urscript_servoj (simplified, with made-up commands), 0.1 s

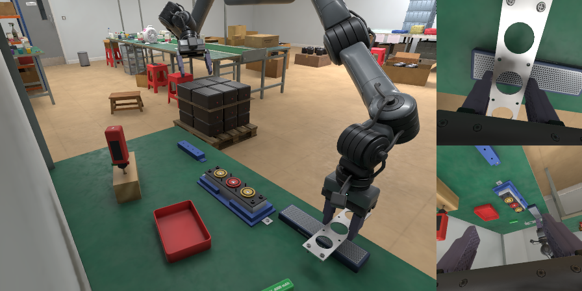R joints 18 22 -43 125 -77 -42 61, 302 54 312, 11 64 -76, -98 17 0, 94. L joints -2 39 42 44 -60 -56 -163, 245 697 73, -1 -1 -100, 18 -98 0, 49. Torso joints 643. Base. Camera 686 949 515, -41 -78 -47, -88 47 -2
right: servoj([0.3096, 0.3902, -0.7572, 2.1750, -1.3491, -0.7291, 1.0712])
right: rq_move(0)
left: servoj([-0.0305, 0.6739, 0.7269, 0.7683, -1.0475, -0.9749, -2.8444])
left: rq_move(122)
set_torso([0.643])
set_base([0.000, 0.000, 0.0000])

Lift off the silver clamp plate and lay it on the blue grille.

right: servoj([0.3085, 0.3891, -0.7583, 2.1730, -1.3467, -0.7309, 1.0679])
left: servoj([-0.0220, 0.6906, 0.6792, 0.7225, -1.0046, -0.9268, -2.8697])
left: rq_move(148)
set_base([0.000, 0.000, -0.0004])
